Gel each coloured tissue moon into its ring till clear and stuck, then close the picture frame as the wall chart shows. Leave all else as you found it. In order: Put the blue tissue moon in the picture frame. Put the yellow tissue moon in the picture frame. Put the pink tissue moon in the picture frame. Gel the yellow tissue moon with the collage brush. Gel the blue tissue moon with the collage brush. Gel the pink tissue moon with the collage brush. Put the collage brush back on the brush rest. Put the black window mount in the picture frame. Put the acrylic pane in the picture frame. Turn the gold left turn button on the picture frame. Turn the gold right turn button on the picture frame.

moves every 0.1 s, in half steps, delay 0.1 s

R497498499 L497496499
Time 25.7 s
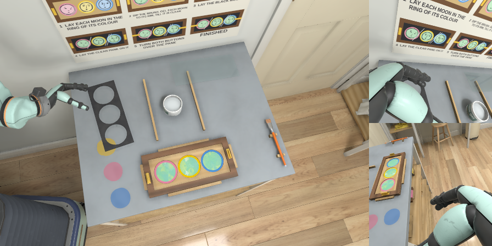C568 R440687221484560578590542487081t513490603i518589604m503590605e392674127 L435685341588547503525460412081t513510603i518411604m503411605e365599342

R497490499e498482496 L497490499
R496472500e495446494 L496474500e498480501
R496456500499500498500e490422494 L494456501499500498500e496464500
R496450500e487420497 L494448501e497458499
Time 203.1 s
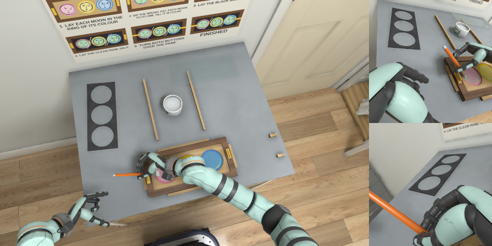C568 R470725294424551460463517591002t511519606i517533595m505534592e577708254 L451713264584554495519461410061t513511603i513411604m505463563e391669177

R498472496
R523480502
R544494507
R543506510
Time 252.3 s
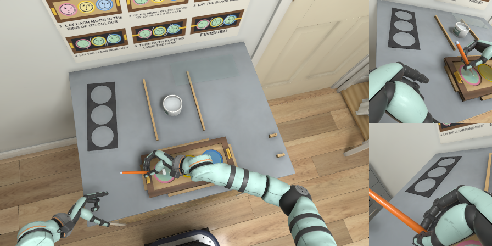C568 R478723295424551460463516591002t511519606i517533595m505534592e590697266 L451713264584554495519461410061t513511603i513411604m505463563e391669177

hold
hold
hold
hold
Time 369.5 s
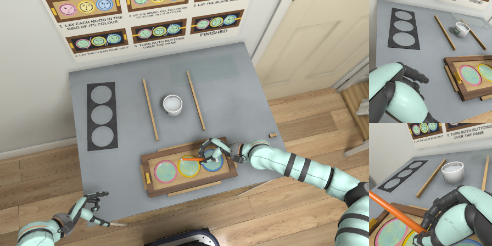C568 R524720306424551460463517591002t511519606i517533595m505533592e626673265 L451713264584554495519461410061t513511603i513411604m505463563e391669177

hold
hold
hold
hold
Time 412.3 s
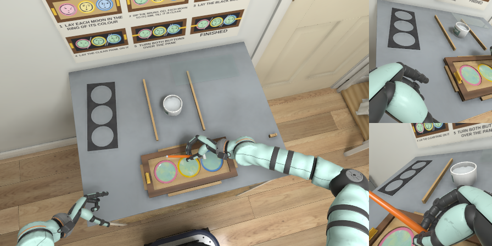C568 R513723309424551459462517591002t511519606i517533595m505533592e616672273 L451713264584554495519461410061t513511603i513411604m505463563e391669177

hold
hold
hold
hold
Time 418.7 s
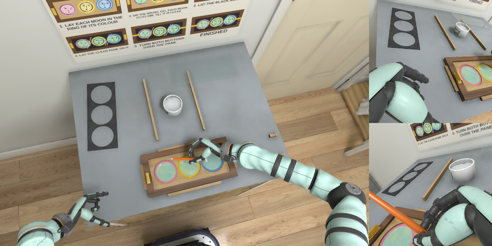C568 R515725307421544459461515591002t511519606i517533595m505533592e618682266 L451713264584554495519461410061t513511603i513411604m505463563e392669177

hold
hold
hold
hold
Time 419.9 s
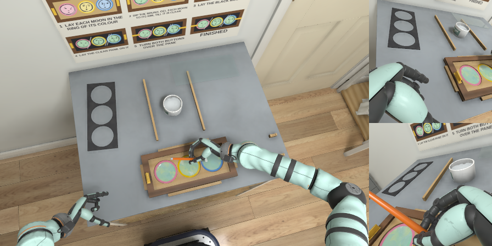C568 R515725307421544459461515591002t511519606i517533595m505533592e618682266 L451713264584554495519461410061t513511603i513411604m505463563e392669177

R480498492501500502500
R480496492
R484490495e490480521
R492480497e497470521
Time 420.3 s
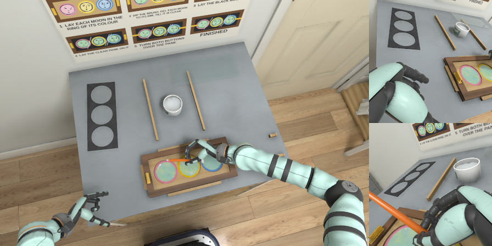C568 R511725306420544459461514591002t511519606i517533595m505533592e616682267 L451713264584554495519461410061t513511603i513411604m505463563e392669177

R503476496e506474513
R521486489e520486495
R533498481e527504478
R526508485e519516475
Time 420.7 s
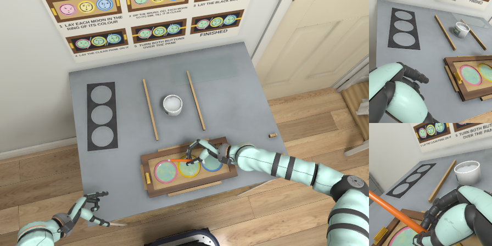C568 R514723304420544459461514591002t511519606i517533595m505533592e618676269 L451713264584554495519461410061t513511603i513411604m505463563e391669177

R511514490e505522482
R495512494500500500500e492514497
R481504494e486500512
R479498493e485488519
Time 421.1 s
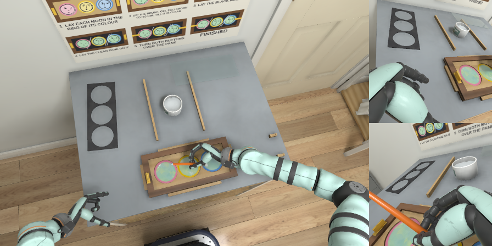C568 R515725302420544459461514591002t511519606i517533595m505533592e620679266 L451713264584554495519461410061t513511603i513411604m505463563e392669177

R483492493e486482521
R491480496e495472521
R504474500e504476512
R527484509e520510481
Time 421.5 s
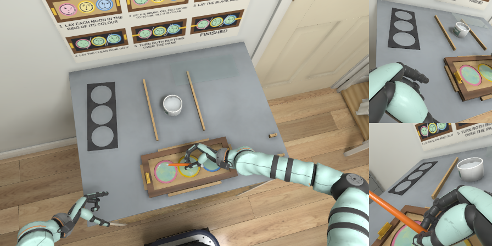C568 R512723302420544459461514591002t511519606i517533595m505533592e618673271 L451714264584554495519461410061t513511603i513411604m505463563e391669177

R546494517e530536456
R554504518500500500500e526540454
R550508515
R538510510
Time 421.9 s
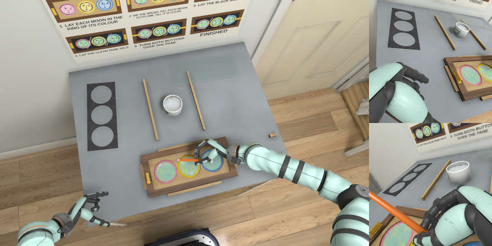C568 R522723306420544459461514591002t511519606i517533595m505533592e624680262 L451713264584554495519461410061t513511603i513411604m505463563e392669177

R527510505
R513506494
R501504484
R493500477
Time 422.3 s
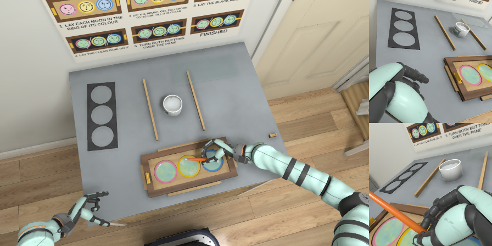C568 R526725306420544459461514591002t511519606i517533595m505533592e625682259 L451713264584554495519461410061t513511603i513411604m505463563e392669177

R487498473
R481496476
R476498478
R472498485
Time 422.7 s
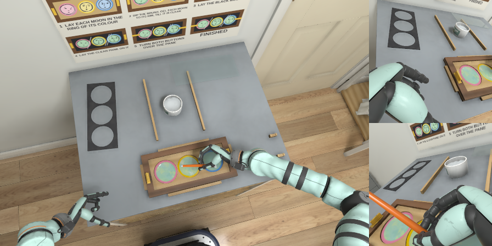C568 R522726301420544459461514591002t511519606i517533595m505533592e626681260 L451713264584554495519461410061t513511603i513411604m505463563e392669177

R471496490
R471496496
R472496503
R477494507
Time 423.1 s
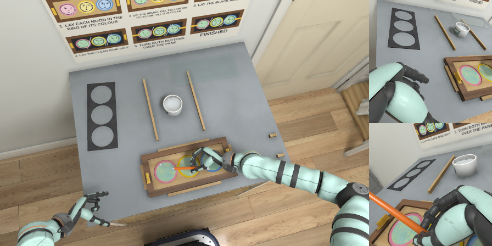C568 R515726300420544459461514591002t511519606i517533595m505533592e621678266 L451713264584554495519461410061t513511603i513411604m505463563e392669177

R483492506
R493482504
R500474500e499462521
R503480496
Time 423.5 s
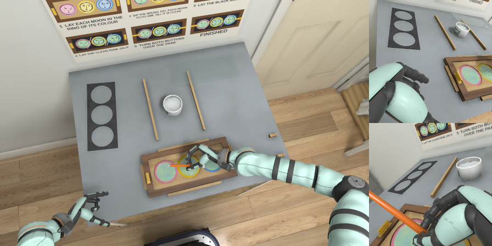C568 R513723301420544459461514591002t511519606i517533595m505533592e619673271 L451713264584554495519461410061t513511603i513411604m505463563e392669177

hold
R501496497
hold
hold
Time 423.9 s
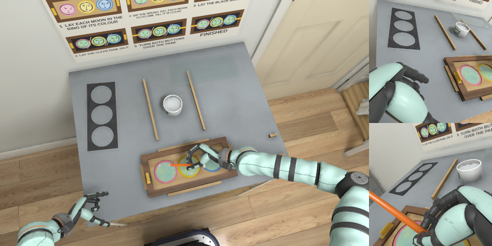C568 R513722301420544459461514591002t511519606i517533595m505533592e619671271 L451713264584554495519461410061t513511603i513411604m505463563e392669177

hold
hold
hold
hold
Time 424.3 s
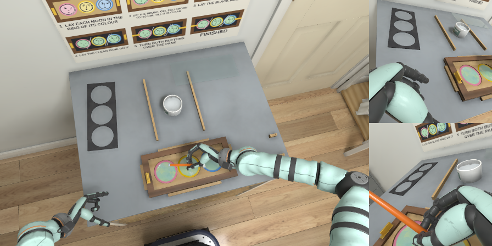C568 R513722301420544459461514591002t511519606i517533595m505533592e619671271 L451713264584554495519461410061t513511603i513411604m505463563e392669177

hold
hold
hold
hold
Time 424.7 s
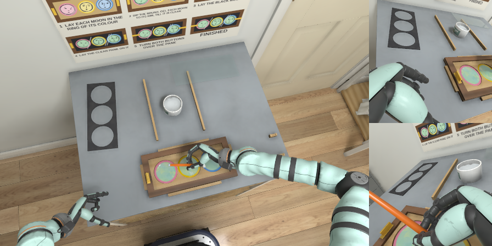C568 R513722301420544459461514591002t511519606i517533595m505533592e619671271 L451713264584554495519461410061t513511603i513411604m505463563e392669177

hold
hold
hold
hold
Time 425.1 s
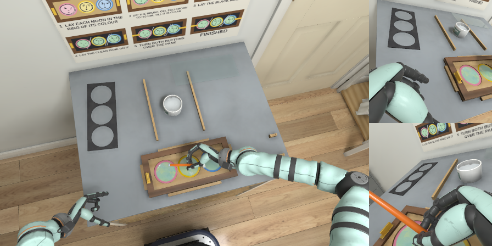C568 R513722301420544459461514591002t511519606i517533595m505533592e619671271 L451713264584554495519461410061t513511603i513411604m505463563e392669177

hold
hold
hold
hold
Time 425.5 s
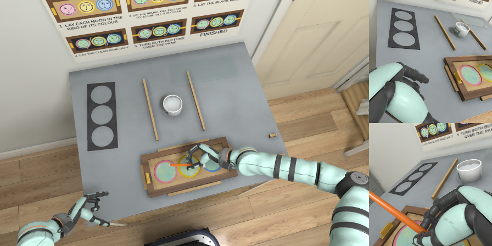C568 R513722301420544459461514591002t511519606i517533595m505533592e619671271 L451713264584554495519461410061t513511603i513411604m505463563e392669177

hold
hold
hold
hold
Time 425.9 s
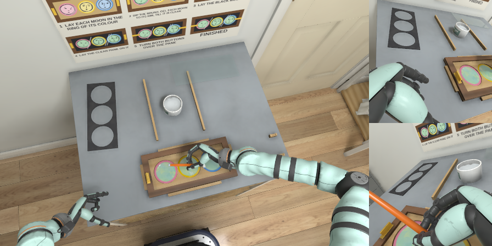C568 R513722301420544459461514591002t511519606i517533595m505533592e619671271 L451713264584554495519461410061t513511603i513411604m505463563e392669177

hold
hold
hold
hold
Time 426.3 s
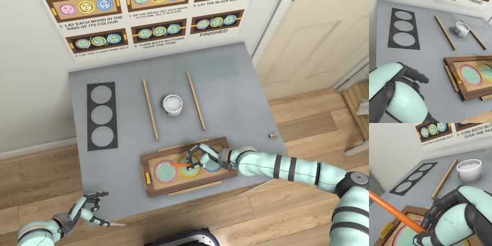C568 R513722301420544459461514591002t511519606i517533595m505533592e619671271 L451713264584554495519461410061t513511603i513411604m505463563e392669177

hold
hold
hold
hold
